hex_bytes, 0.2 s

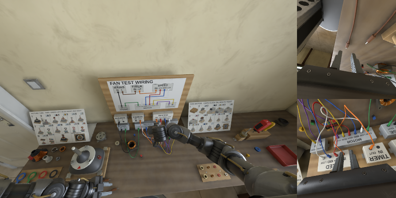R 48 649 410, -5 76 65, -100 0 -8, 19. L -236 804 84, 56 82 12, -21 0 98, 28. Base. Camera 865, 0 67 75, 100 0 0

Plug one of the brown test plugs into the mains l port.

800800800800800800D4A8367FD8CC800800800BF4800800800
